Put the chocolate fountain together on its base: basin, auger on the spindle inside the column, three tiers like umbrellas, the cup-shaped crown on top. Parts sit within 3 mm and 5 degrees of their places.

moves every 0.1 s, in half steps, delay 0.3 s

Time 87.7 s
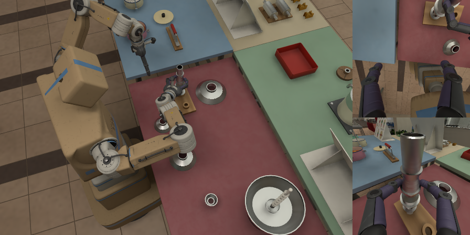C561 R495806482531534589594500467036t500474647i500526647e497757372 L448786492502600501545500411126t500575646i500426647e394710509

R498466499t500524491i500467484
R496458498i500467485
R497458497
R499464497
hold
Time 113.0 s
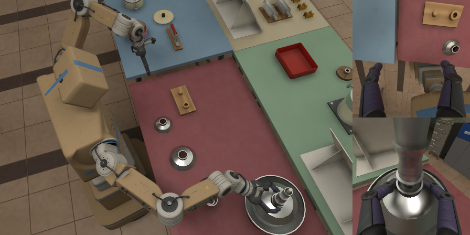C561 R593800321586546480477500403050t500463646i500530646e486755304 L448786492502600501545500411126t500575646i500426647e394710509

R496496500t500496500i500504500
R483490504t500490500i500514500
R467482512499498502500t500488500i500516500
R444474530501490503500t500494500i500512500
R426470551500482504500t500501500i500505500
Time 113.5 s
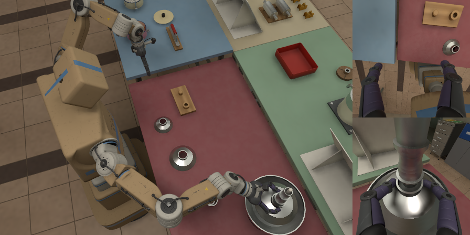C561 R592800322587546482480499402060t500458646i500535646e484755302 L448786492502600501545500411126t500575646i500426647e394710509

R423478569500480504500
R427488584501480507500
R437500593501480507500
R442506601499480506500
R443512602499480506500
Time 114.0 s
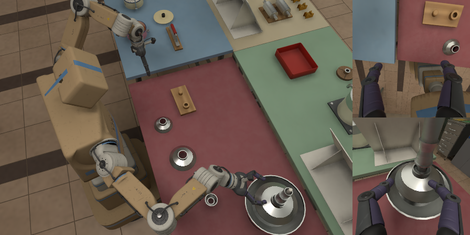C561 R575795336587549494493500400076t500453646i500546647e479756297 L448786491502600501545500411126t500575646i500426647e394710509

R443516602499480506500
R444520596499480506500e531476544
R443524593499480506500e532476548
R441528592499480506500e532480553
R439536591499480506500e532484557
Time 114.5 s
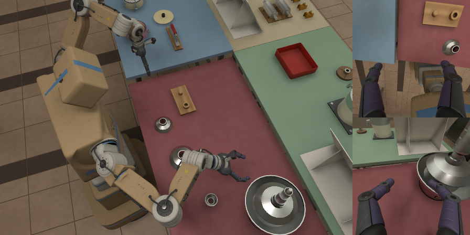C561 R562799359585553507509499400076t500454646i500546647e484752302 L448786492502600501545500411126t500575646i500426647e394710509

R441536588499480506500e531492559
R439538587499480506500e532498564
R437542586498478506500e530502567
R438544584498478504500e527504570
R435548581498478504500
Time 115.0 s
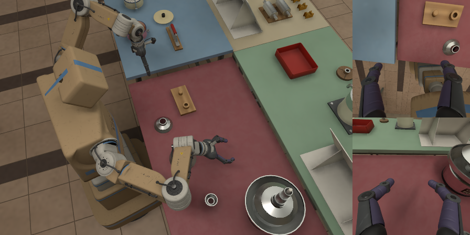C561 R546809385579557523528499404076t500454646i500546647e493747319 L448786492502600501545500411126t500575646i500426647e394710509

R435550577498480506500
R436550575498480506500
R440548570498480504500
R451536553501484503500
R465522535501490503500
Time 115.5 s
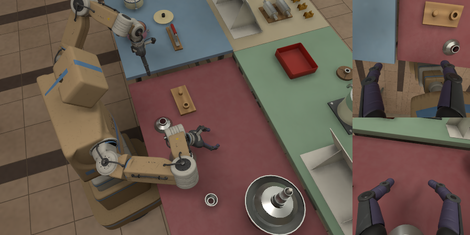C561 R532821404572560534544499410076t500454646i500546647e499749335 L448786492502600501545500411126t500575646i500426647e394710509

R481508518
hold
hold
hold
hold
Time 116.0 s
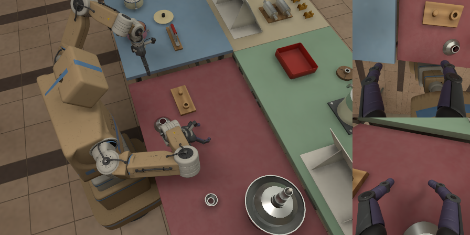C561 R523829415567562541552500415076t500454646i500546647e501755347 L448786492502600501545500411126t500575646i500426647e394710509

hold
R498486499e500506489 L496488498e509498504
R498468499e502508481 L496470498e513490510
R496452498e499502478 L498454499e514478508
R496446500e499494482 L498446499e514472504
R496444500e497490486 L498446499e513468501
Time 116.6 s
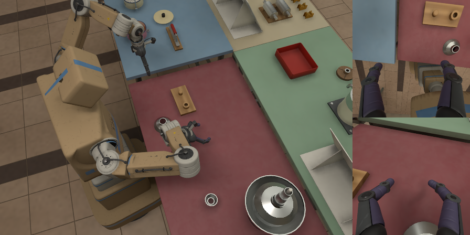C561 R523827415567562541552500415076t500454646i500546647e501755345 L448784492502600501545500411126t500575646i500426647e394709510

R496450500e497492488 L496452500e509466499
R496458500e495496487 L497460501e507464499
R496472498e494506484 L498474499e507470503
Re494518489
hold
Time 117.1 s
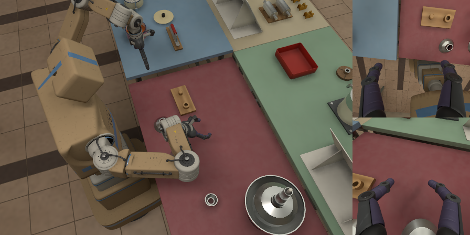C561 R523814415567562541552500415076t500454646i500546647e500753341 L448772492502600501545500411126t500575646i500426647e396700511

R497498501
R497494501
hold
B499499501
B493494503
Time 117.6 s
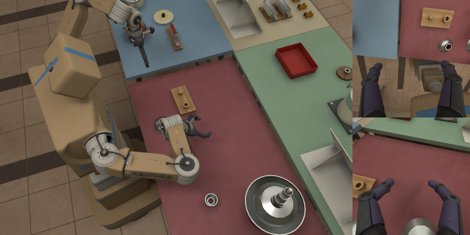C561 R523812415567562541552500415076t500454646i500546647e500755340 L448770492502600501545500411126t500575646i500426647e397698511

B485487506
B476480509
B469473513
B461467516
B457463518
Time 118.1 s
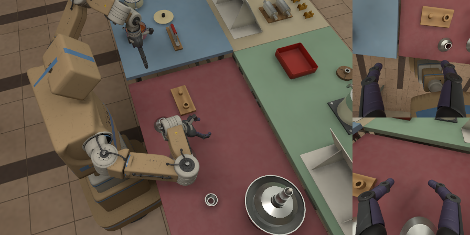C561 R521812412567562541553500415076t500454646i500546647e498755335 L445770488502600501546500411126t500575646i500426647e392698505

B453460519
B450456520
B452458519
B453459519
B458463518
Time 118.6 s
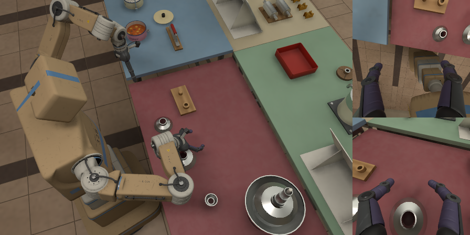C561 R511812393564562546558500419076t500454646i500546647e492755314 L430770464502600501552500414126t500575646i500426647e376698477

B463467516
B470474512
B477481509
B487489505
hold
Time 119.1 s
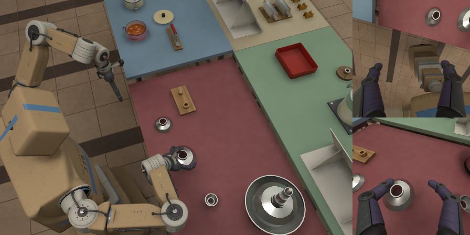C561 R502812373561562550563500422076t500454646i500546647e488755294 L417769439502600501557500418126t500575646i500426647e363699450

hold
hold
L495496497
hold
hold
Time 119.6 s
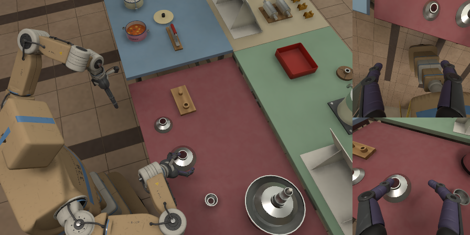C561 R500813369560562550564500423076t500454646i500546647e488755291 L415770434502600501558500419126t500575646i500426647e360699446

hold
R483502504501494498500t500497500i500503500
R465512507501488498500t500487500i500513500
R442532514505486496500t500487500
R427550523506488494500
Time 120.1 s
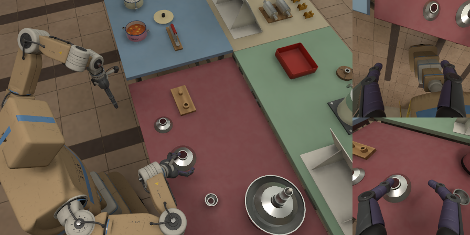C561 R500812369560562551564500423076t500454646i500546647e488755291 L414770434502600501558500418126t500575646i500426647e360698446

R436560528507496493500
R459554529509502494500e495480558
R484540526508502495500e499430582
R509524520505500496500
R513508513502498497500
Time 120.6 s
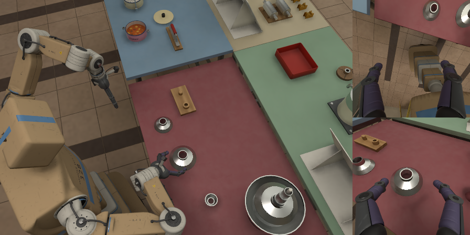C561 R486824375559557557570500429101t500441646i500558647e486763298 L414770434502600501558500419126t500575646i500426647e360698446

hold
hold
R498498499
R499500502t500509500i500494500
R510510511t500515500i500488500
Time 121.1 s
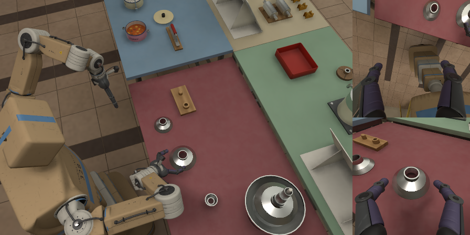C561 R487829378561553559570500428102t500440646i500559647e485751310 L414770434502600501558500418126t500575646i500426647e360698446

R522518521i500488500
R528522527t500507500i500488500
R530524528t500502500i500488500e491510518
R526520523t500502500i500488500e497518505
R520516517t500505500i500488500e500522496
